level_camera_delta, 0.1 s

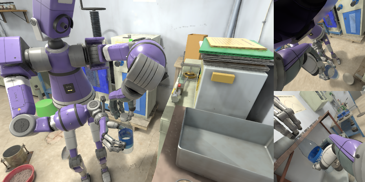R -50 428 373, 93 23 -28, -29 0 -96, 48, tips 15 11 125, 21 74 126, 4 75 125, -12 75 122. L -45 311 377, 0 100 0, 71 0 -71, 21, tips 18 -28 124, 21 -64 125, 4 -64 125, -13 -60 121. Camera 442, 0 49 87, 100 1 0

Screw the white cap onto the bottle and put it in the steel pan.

R500499500500499500496t500499500i500501500m500501500r500501500 L500501500500501500485t493475491i499515495m501510496
